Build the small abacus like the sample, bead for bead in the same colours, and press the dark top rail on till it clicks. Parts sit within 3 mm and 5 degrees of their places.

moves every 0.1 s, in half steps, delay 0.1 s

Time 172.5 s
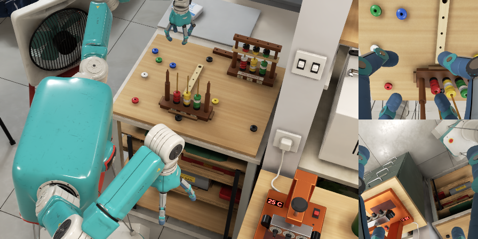C549 R498786435501600500505500600126t500427623i572500623m500572623r428500623e451768392 L510838648500600500591500541062t500537623i537500623m500462623r463500623e439798656

hold
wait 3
B497500500
B486500500
B471500500
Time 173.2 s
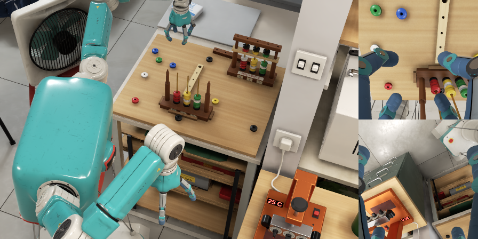C549 R498786435501600500505500600126t500427623i572500623m500572623r428500623e450768393 L510838648500600500591500541062t500537623i537500623m500462623r463500623e438798656

B459500500
B450500500
B447500500
B450500500
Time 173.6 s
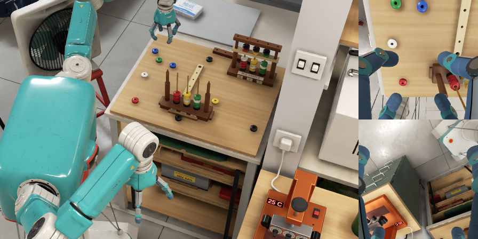C549 R480786436501600500505500600126t500427623i572500623m500572623r428500623e434768393 L493837649500600500591500541062t500537623i537500623m500462623r463500623e422798657

B458500500
B471500500
B486500500
hold
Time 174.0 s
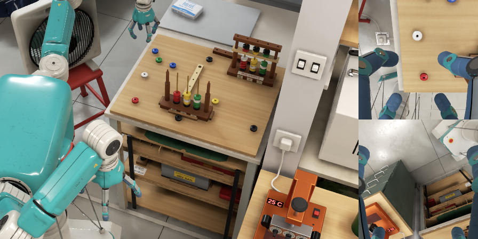C549 R462786437501600500505500600126t500427623i572500623m500572623r428500623e416768394 L474837650500600500591500541062t500537623i537500623m500462623r463500623e404798658

hold
L498496500
hold
hold
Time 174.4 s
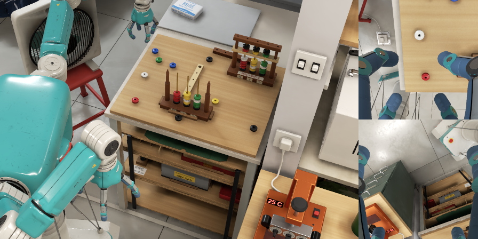C549 R462786437501600500505500600126t500427623i572500623m500572623r428500623e415768395 L474837650500600500591500541062t500537623i537500623m500462623r463500623e403798658

hold
L498520500
L498544500
L500566502
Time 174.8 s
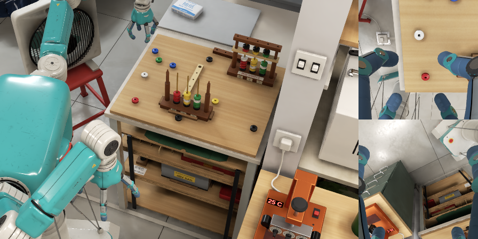C549 R462786437501600500505500600126t500427623i572500623m500572623r428500623e415768395 L474839650500600500591500541062t500537623i537500623m500462623r463500623e403798658

L502582500
L500594500
L500598500
L500588500
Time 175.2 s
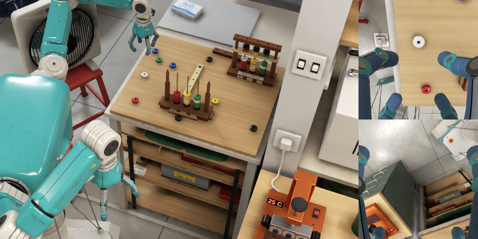C549 R462786437501600500505500600126t500427623i572500623m500572623r428500623e415768395 L475857650500600500591500541062t500537623i537500623m500462623r463500623e402799658

L500574500
L500554500
L500538500
L500518500
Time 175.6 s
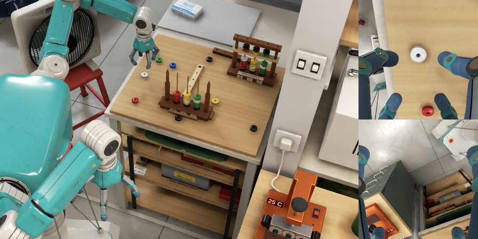C549 R462786437501600500505500600126t500427623i572500623m500572623r428500623e415768395 L475874650500600500591500541062t500537623i537500623m500462623r463500623e405801659

hold
hold
L496514499t500495500i496500500m500504500r504500500
L496534499i495500500m500505500r505500500
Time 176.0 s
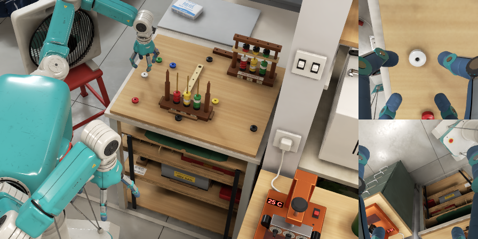C549 R462786437501600500505500600126t500427623i572500623m500572623r428500623e415768395 L475876650500600500591500541062t500537623i537500623m500462623r463500623e406802659

L496546499t500494500m500505500
L498546498t500494500i495500500m500505500r505500500
L498542500t500494500i495500500m500505500r505500500
L498534500t500494500m500505500
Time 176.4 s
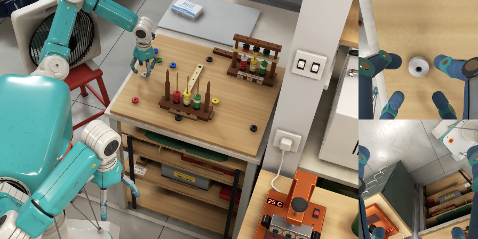C549 R462786437501600500505500600126t500427623i572500623m500572623r428500623e415768395 L475885650500600500591500541051t500531623i533500623m500467623r467500623e408804659

L498522500t500494500i496500500m500505500r505500500
L500512500t500494500i496500500m500505500r504500500
L500506502t500494500i496500500m500505500r505500500
Lt500494500i496500500m500505500r505500500
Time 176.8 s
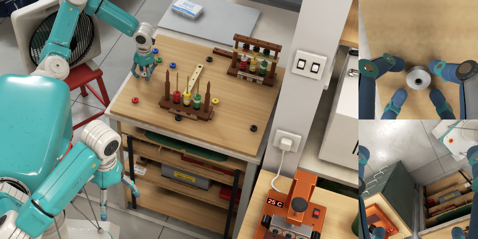C549 R462786437501600500505500600126t500427623i572500623m500572623r428500623e415768395 L475891649500600500591500541038t500524623i528500623m500473623r472500623e410805659

L498500500t500494500i496500500m500505500r505500500
Lt500494500i496500500m500505500r505500500
Lt500494500i496500500m500505500r505500500
Lt500494500i495500500m500506500r505500500
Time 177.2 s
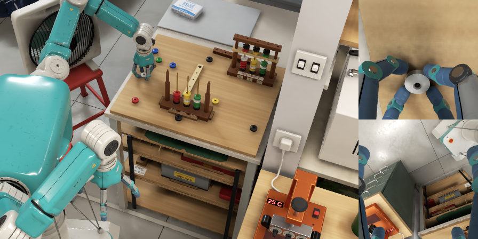C549 R462786437501600500505500600126t500427623i572500623m500572623r428500623e415768395 L475892650500600500591500541026t500517624i524500623m500478623r478500623e410806659

Lt500499499m500501499r505500500
L498496500t500500499i495500500r501500500
L500488498i495500500
L502476496i495500500
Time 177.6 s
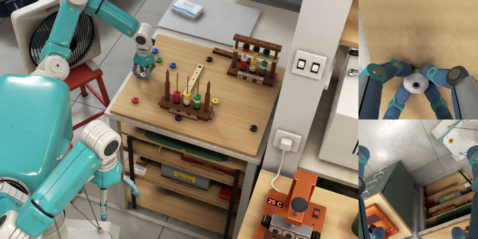C549 R462786437501600500505500600126t500427623i572500623m500572623r428500623e415768395 L475892650500600500591500541024t500516624i519500623m500478624r481500624e410805659

L505460495t500495498i497500498m500506498r506500498
L507444489t500494498i496500498m500508498r509500497
L514428482
L522418473i496500498
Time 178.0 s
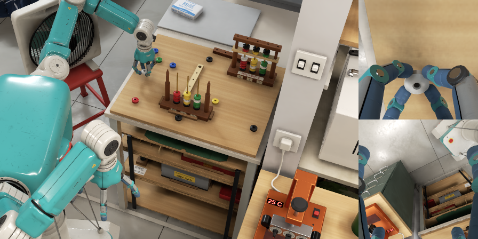C549 R462786437501600500505500600126t500427623i572500623m500572623r428500623e415768395 L476884648500600500591500541023t500515623i518500623m500479623r481500623e409804659

L529414465
L531414462i495500498
L533414460m499507497
L533414460
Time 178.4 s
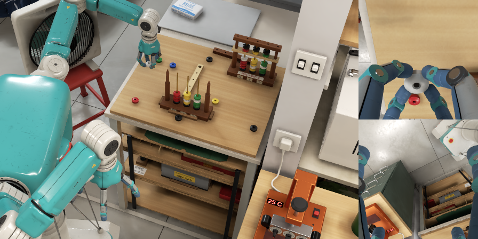C549 R462786437501600500505500600126t500427623i572500623m500572623r428500623e415768395 L481866641500600500591500541022t500515624i518500623m500479624r482500623e411803658

L534414458m499508497e542494489
L536418456t500495497i495500497m499508497r508500496
L541424451m499508497
L543434447i494500497m499508497
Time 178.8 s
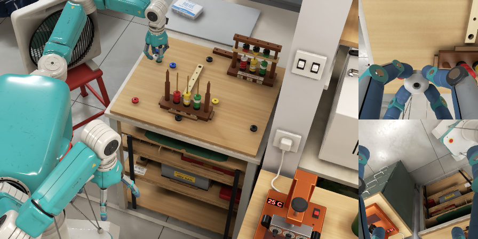C549 R462786437501600500505500600126t500427623i572500623m500572623r428500623e415768394 L489848632500600500591500541022t500515624i517500623m500479623r482500623e420802656

L550448438m499508497
L555464432m499508497r509500497
L553482436t500494498m499508497
L543494445m499509497
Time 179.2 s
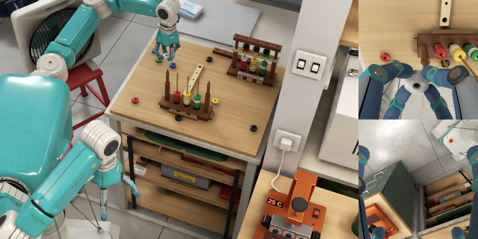C549 R462786437501600500505500600126t500427623i572500623m500572623r428500623e415768394 L500837619500600500591500541022t500515623i517500622m500479623r482500623e436802649

L531500460m499509497r509500496e538498473
L522502473500500498500m499509496e525498481
L512500485m499509496r510500495e509496491
Lm499509496e500496498
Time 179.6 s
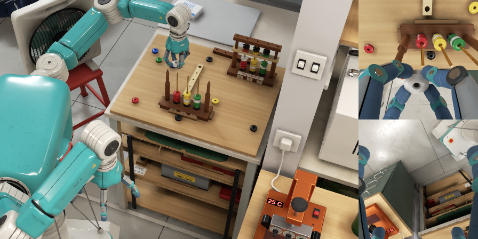C549 R462786437501600500505500600126t500427623i572500623m500572623r428500623e415768395 L507837609500600500591500541022t500514623i517500622m500479623r482500623e445802643

Lm499509497r509500496
Lm499509497
Lm499509497
Lm498509496
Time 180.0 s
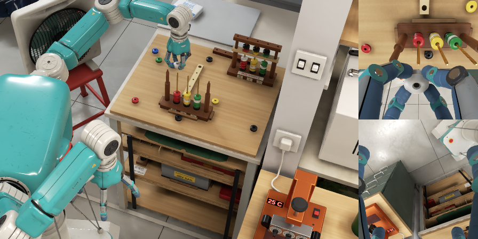C549 R462786437501600500505500600126t500427623i572500623m500572623r428500623e415768395 L508837609500600500591500541022t500514623i517500622m500479623r482500623e446801643

L496498501m498509496
Lm498509496
Lm498509497
Lm498509497
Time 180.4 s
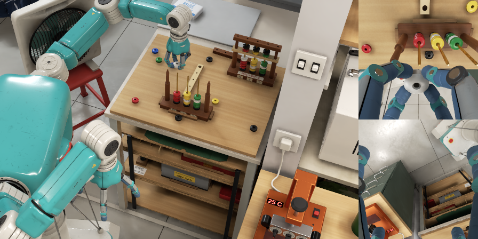C549 R462786437501600500505500600126t500427623i572500623m500572623r428500623e415768395 L508837609500600500591500541022t500514623i517500622m500480623r482500623e445801643

Lm498509497
Lm498509497
L500508500m498509496
L502528500m498509496
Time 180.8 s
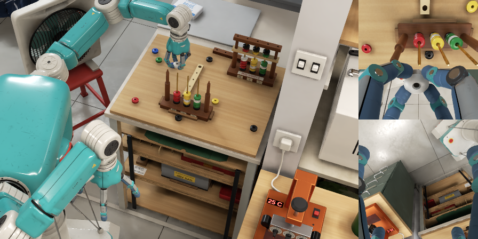C549 R462786437501600500505500600126t500427623i572500623m500572623r428500623e415768395 L508837609500600500591500541022t500514623i517500622m500479623r482500623e445801643

L504536501m498509496
L502528500m498509497
L498520498m498509497
L498516500m498509497
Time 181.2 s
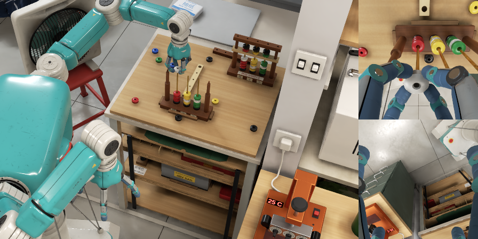C549 R462786437501600500505500600126t500427623i572500623m500572623r428500623e415768394 L509844609500600500591500541022t500514623i517500622m500480623r482500623e446804643

L498520500m498509496
L500530500m498509496
L498546500m498509496
L498568500m498509497
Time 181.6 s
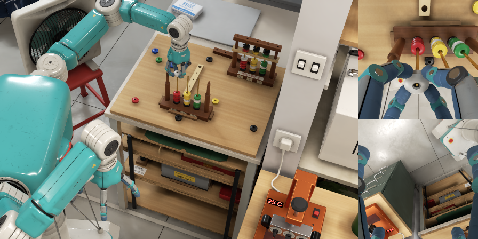C549 R462786437501600500505500600126t500427623i572500623m500572623r428500623e415768394 L509849609500600500591500541022t500514623i517500622m500480623r482500623e445805644

L498574502m498509497
L498566500m498509497
L498542500m498509497
L498516500m498509497r510500496
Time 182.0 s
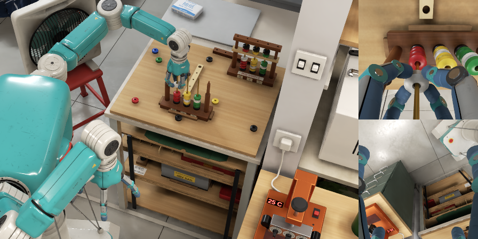C549 R462786437501600500505500600126t500427623i572500623m500572623r428500623e415768394 L509864609500600500591500541022t500514623i517500622m500479623r482500623e445811646

Lm498509496
Li495500498m498509496
Lm498509496
Lm498509496
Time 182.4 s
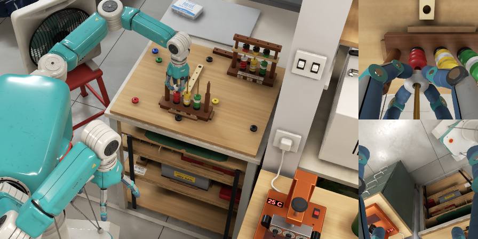C549 R462786437501600500505500600126t500427623i572500623m500572623r428500623e415768394 L508867609500600500591500541022t500514623i517500622m500480623r482500623e445812646

Lm498509497
Lm498509497
Lm498509497
L500496500m498509496r510500495
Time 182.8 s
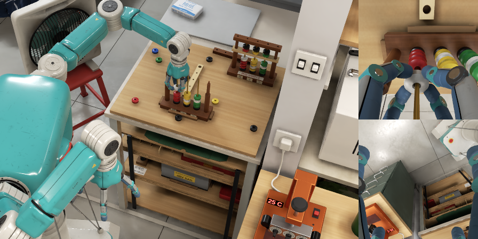C549 R462786437501600500505500600126t500427623i572500623m500572623r428500623e415768395 L508867609500600500591500541022t500514623i518500622m500479623r482500623e445812646

Lm498509496
Lm498509496
Lt500495498i496500499m498507498r507500497
Lt500498499i499500499m499502499r502500499
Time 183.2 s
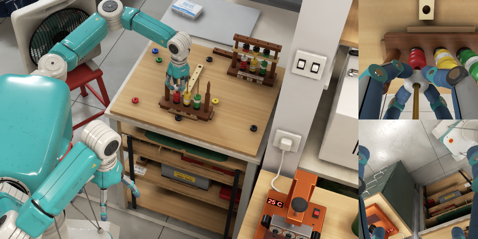C549 R462786437501600500505500600126t500427623i572500623m500572623r428500623e415768395 L509867609500600500591500541022t500514623i518500622m500480623r482500623e446812646

Lt500501500i501500500m500499500r499500500
Lt500502500i502500500m500498500r498500500
Lt500504500i503500500m500497500r497500500
Lt500504500i504500500m500496500r496500500
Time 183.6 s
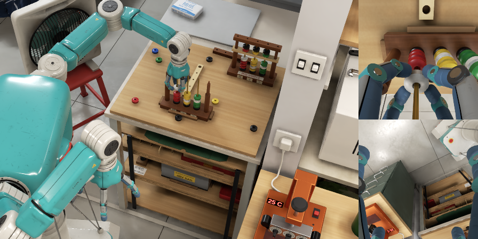C549 R462786437501600500505500600126t500427623i572500623m500572623r428500623e415768395 L509867609500600500591500541025t500516624i519500623m500478623r480500623e446812646

Lt500514500i512500500m500489500r489500500
Lt500520500i519500501m500482500r482500500
Li515500501m500487500r485500500
Lt500510499i509500500m500493500
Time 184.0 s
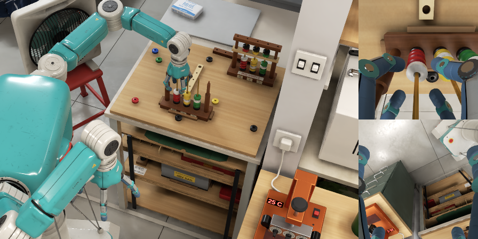C549 R462786437501600500505500600126t500427623i572500623m500572623r428500623e415768395 L509867609500600500591500541053t500532624i532500623m500466624r469500623e446812646

hold
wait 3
L498494500
L498484500
L498470500
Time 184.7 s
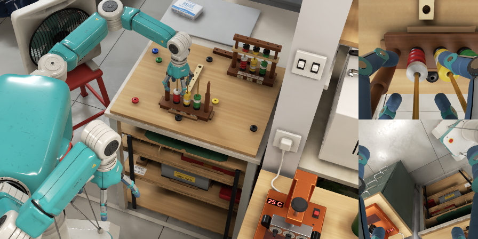C549 R462786437501600500505500600126t500427623i572500623m500572623r428500623e415768395 L509867609500600500591500541063t500538623i537500623m500462624r462500623e446811646

L498452500
L500434500
L500414500
L500402502498502500500
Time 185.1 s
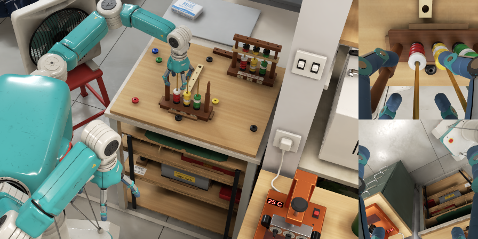C549 R462786437501600500505500600126t500427623i572500623m500572623r428500623e415768395 L509857609500600500591500541063t500538623i537500623m500462624r462500623e445809645

L501418510500512500500
L506440519500524500500
L509462523500532500500
L511476526500534500500
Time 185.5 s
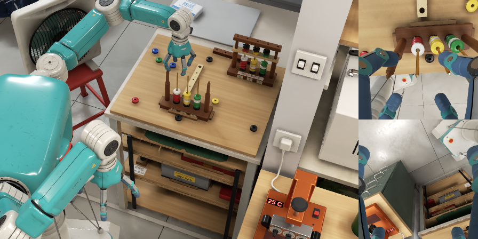C549 R462786437501600500505500600126t500427623i572500623m500572623r428500623e415768395 L509840611500600499595500533063t500538623i537500623m500462624r462500623e446804643

L511482528500536500500
L511484528500536500500
L509486527500536500500
L511486528500534498500
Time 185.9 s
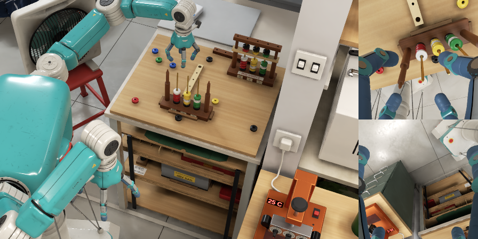C549 R462786437501600500505500600126t500427623i572500623m500572623r428500623e415768394 L512837617500600499600500507063t500538623i537500623m500462624r462500623e447803643

L511488528500534498500
L509490527500536500500
L509498527500536500500
L511506528500536500500
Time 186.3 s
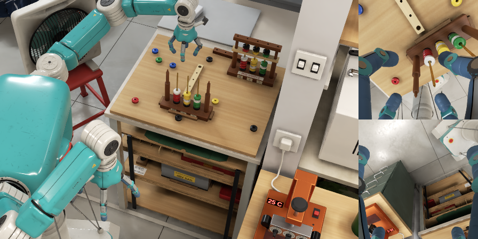C549 R462786437501600500505500600126t500427623i572500623m500572623r428500623e415768394 L514835622500600499598500481063t500538623i537500623m500462624r462500623e447803642

L511516528500536500500
L511520528500534500500
L509526527500534500500
L509530525500536500500
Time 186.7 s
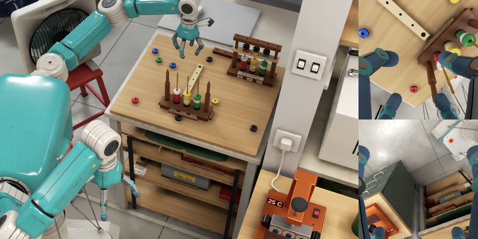C549 R462786437501600500505500600126t500427623i572500623m500572623r428500623e415768394 L517838628500600499590500456063t500538623i537500623m500462624r462500623e448805642

L511536528500536498500
L511542528500536498500
L509544527500534500500
L509544527502534500500
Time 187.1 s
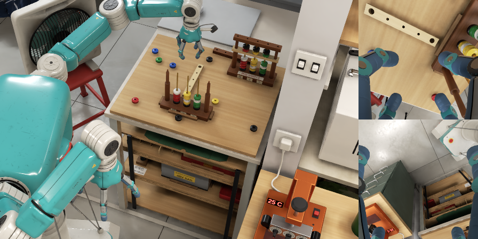C549 R462786437501600500505500600126t500427623i572500623m500572623r428500623e415768394 L520846634500600499575499433063t500538623i537500623m500462624r462500623e449808642

L509546527502536500500
L509544527500536500500
L509538523500530500500
L508532519500526500500
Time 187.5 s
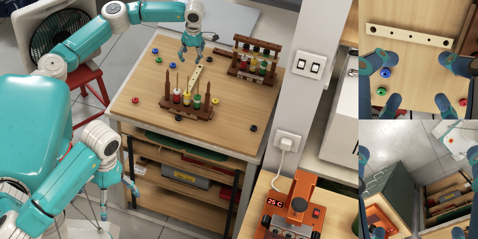C549 R462786437501600500505500600126t500427623i572500623m500572623r428500623e415768394 L522857640499600500555500416063t500538623i537500623m500462624r462500623e450813642

L504522515500520500500
L503514510500514498500
L501506506
hold
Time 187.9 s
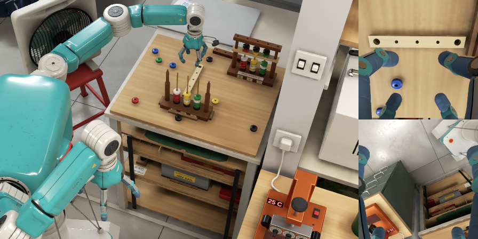C549 R462786437501600500505500600126t500427623i572500623m500572623r428500623e415768394 L523863643500600500541500409063t500538623i537500623m500462624r462500623e451815642

hold
hold
L500516498
L502540498
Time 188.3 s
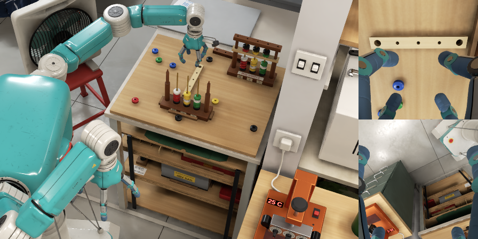C549 R462786437501600500505500600126t500427623i572500623m500572623r428500623e415768394 L523863644500600500541500409063t500538623i537500623m500462624r462500623e451816642

L504560497e506518499
L506570497
L506572497
L504572501
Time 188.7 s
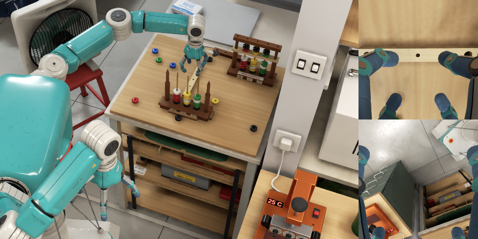C549 R462786437501600500505500600126t500427623i572500623m500572623r428500623e415768395 L525877643500600500541500409063t500538623i537500623m500462624r462500623e452820642

L502560500
L500546500
L498530500
L498518500
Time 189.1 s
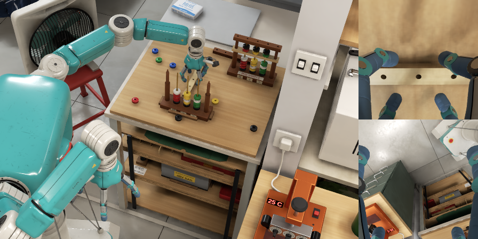C549 R462786437501600500505500600126t500427623i572500623m500572623r428500623e415768395 L526890643500600500541500409063t500538623i537500623m500462624r462500623e453826641

L498508500
hold
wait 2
Lt500495500i495500500m500506500r505500500
L500494502500498500500
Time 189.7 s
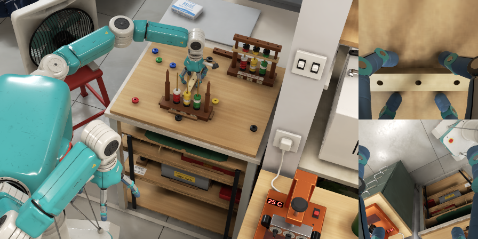C549 R462786437501600500505500600126t500427623i572500623m500572623r428500623e415768395 L525892643500600500541500409063t500538623i537500623m500462624r462500623e453827640

Li495500500r505500500
Lt500495500i495500500m500506500r505500500
L498500500t500495500i495500500m500506500r505500500
Li495500500m500506500r505500500
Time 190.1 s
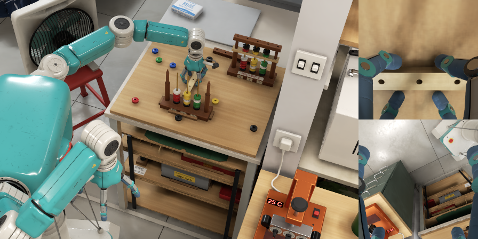C549 R462786437501600500505500600126t500427623i572500623m500572623r428500623e415768395 L525891643500600500541500409052t500533623i532500623m500468624r467500623e453827640

L500500500t500495500i495500500m500506500r505500500
Lt500496500i495500500m500506500r505500500
Lt500495500i495500500m500506500r506500500
Lt500496500i495500500m500506499r506500500
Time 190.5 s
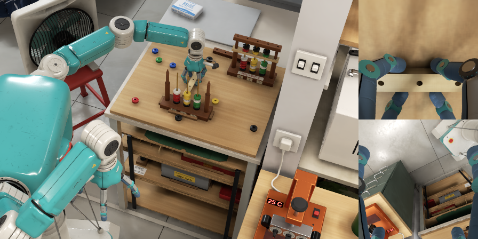C549 R462786437501600500505500600126t500427623i572500623m500572623r428500623e415768395 L526892643500600500541500409039t500527623i527500623m500474624r473500623e454828640

Lt500498500i500500499m500501499r506500500
L498496500t500497499i494500498m500507497r506500498
L498486500t500491496i485500494m500516493r514500494
L498472500t500485493i477500490m500524489r521500489
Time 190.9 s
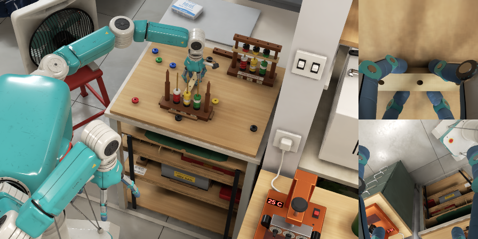C549 R462786437501600500505500600126t500427623i572500623m500572623r428500623e415768395 L526892643500600500541500409035t500525623i525500623m500477623r477500624e454828640

L498454498500498500500t500484493i476500489m500523489r521500489
L497436496500494500500i477500489
L497416492500490500500
L496402487500488500500
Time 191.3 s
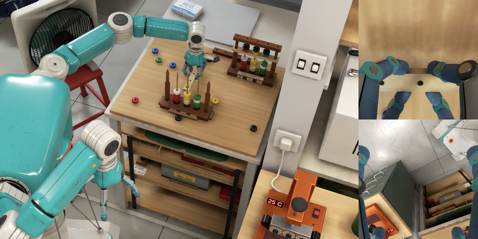C549 R462786437501600500505500600126t500427623i572500623m500572623r428500623e415768395 L525881642500600500544500410031t500523622i523500623m500479623r478500622e453823641

L496394485500486500500
L496392485500482500500
L496392485500480500500
L494394481500480500500
